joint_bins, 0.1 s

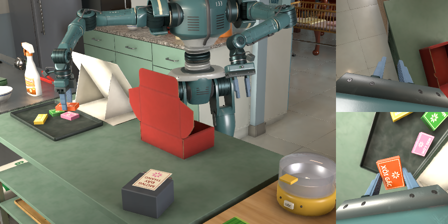R joints 66 95 -87 74 -81 71 -91, 296 -667 112, 0 1 -100, -93 37 1, 55. L joints 93 13 -103 84 -109 71 -103, 556 12 165, 40 1 -92, 1 -100 -1, 32. Torso joints 496. Base. Camera 2217 -669 777, -91 21 -36, 23 97 -3

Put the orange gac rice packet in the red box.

131 127 137 141 125 140 137 122 128 128 128 128 128 128 128 75 128 128 128 128
